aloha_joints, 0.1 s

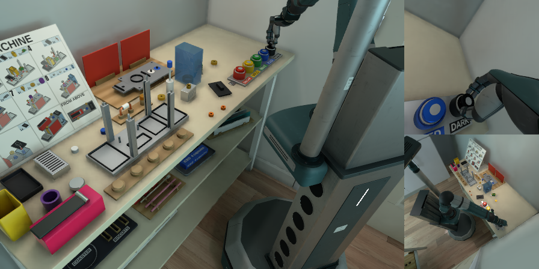R joints 10 18 113 11 0, 603 -84 906, 2 0 -100, 98 -18 2, 30, tips 15 23 124, 24 68 125, 7 69 125. Torso joints 525. Base. Camera -496 670 1471, 69 -29 -66, -33 -94 7
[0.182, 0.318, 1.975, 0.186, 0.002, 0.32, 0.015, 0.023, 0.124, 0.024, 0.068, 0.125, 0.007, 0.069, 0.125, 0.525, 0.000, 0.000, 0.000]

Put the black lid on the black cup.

[0.182, 0.318, 1.975, 0.185, 0.002, 0.16, 0.016, 0.033, 0.122, 0.023, 0.063, 0.124, 0.006, 0.064, 0.123, 0.525, 0.000, 0.000, 0.000]
